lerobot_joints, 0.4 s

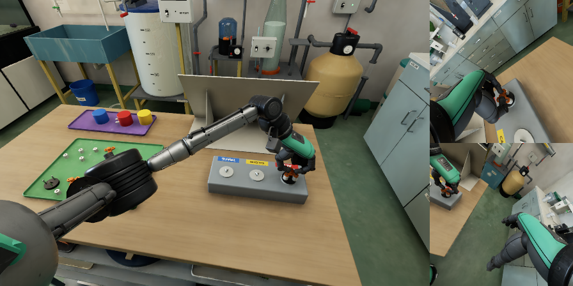R joints 35 112 -26 137 85 -54 44, 381 -321 257, -1 0 -100, 100 0 -1, 96, tips 15 -12 123, 21 106 124, 4 106 125, -13 107 122, -28 104 102. L joints 58 11 -54 71 70 -71 -38, 524 -62 84, 0 1 -100, -16 99 1, 2, tips 18 -34 106, 19 -57 108, 7 -44 66, -10 -42 59, -21 -41 53. Torso joints 328. Base. Head 17 39. Camera 103 25 532, 71 23 -66, 30 -96 -1
{"right_j1.pos": 35.5, "right_j2.pos": 112.2, "right_j3.pos": -26.1, "right_j4.pos": 136.5, "right_j5.pos": 84.5, "right_j6.pos": -53.6, "right_j7.pos": 43.6, "right_grip.pos": 100, "right_thumb_x.pos": 15.0, "right_thumb_y.pos": -12.0, "right_thumb_z.pos": 123.1, "right_index_x.pos": 21.1, "right_index_y.pos": 105.7, "right_index_z.pos": 124.2, "right_middle_x.pos": 4.0, "right_middle_y.pos": 106.2, "right_middle_z.pos": 125.3, "right_ring_x.pos": -12.5, "right_ring_y.pos": 106.7, "right_ring_z.pos": 121.6, "right_little_x.pos": -28.1, "right_little_y.pos": 104.4, "right_little_z.pos": 102.2, "left_j1.pos": 58.2, "left_j2.pos": 11.0, "left_j3.pos": -54.2, "left_j4.pos": 70.6, "left_j5.pos": 69.9, "left_j6.pos": -71.3, "left_j7.pos": -38.1, "left_grip.pos": 2, "left_thumb_x.pos": 17.9, "left_thumb_y.pos": -33.6, "left_thumb_z.pos": 106.5, "left_index_x.pos": 18.9, "left_index_y.pos": -56.8, "left_index_z.pos": 108.1, "left_middle_x.pos": 6.7, "left_middle_y.pos": -43.7, "left_middle_z.pos": 66.1, "left_ring_x.pos": -9.8, "left_ring_y.pos": -41.6, "left_ring_z.pos": 59.0, "left_little_x.pos": -21.4, "left_little_y.pos": -41.0, "left_little_z.pos": 53.3, "t1.pos": 327.7, "forward.pos": 0.0, "left.pos": 0.0, "turn_left.pos": 0.0, "pan.pos": 17.2, "tilt.pos": 39.0}

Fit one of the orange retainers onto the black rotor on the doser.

{"right_j1.pos": 35.5, "right_j2.pos": 112.2, "right_j3.pos": -26.1, "right_j4.pos": 136.6, "right_j5.pos": 84.5, "right_j6.pos": -53.6, "right_j7.pos": 43.6, "right_grip.pos": 100, "right_thumb_x.pos": 14.9, "right_thumb_y.pos": -11.9, "right_thumb_z.pos": 123.1, "right_index_x.pos": 21.1, "right_index_y.pos": 105.6, "right_index_z.pos": 124.3, "right_middle_x.pos": 3.9, "right_middle_y.pos": 106.2, "right_middle_z.pos": 125.3, "right_ring_x.pos": -12.6, "right_ring_y.pos": 106.7, "right_ring_z.pos": 121.6, "right_little_x.pos": -28.2, "right_little_y.pos": 104.3, "right_little_z.pos": 102.2, "left_j1.pos": 58.1, "left_j2.pos": 11.2, "left_j3.pos": -54.1, "left_j4.pos": 70.9, "left_j5.pos": 69.9, "left_j6.pos": -71.4, "left_j7.pos": -38.0, "left_grip.pos": 2, "left_thumb_x.pos": 17.9, "left_thumb_y.pos": -32.6, "left_thumb_z.pos": 106.5, "left_index_x.pos": 18.9, "left_index_y.pos": -57.8, "left_index_z.pos": 108.1, "left_middle_x.pos": 6.7, "left_middle_y.pos": -44.2, "left_middle_z.pos": 65.6, "left_ring_x.pos": -10.0, "left_ring_y.pos": -41.7, "left_ring_z.pos": 58.7, "left_little_x.pos": -20.9, "left_little_y.pos": -41.1, "left_little_z.pos": 52.8, "t1.pos": 327.7, "forward.pos": 0.1, "left.pos": 0.0, "turn_left.pos": 0.0, "pan.pos": 17.2, "tilt.pos": 39.0}
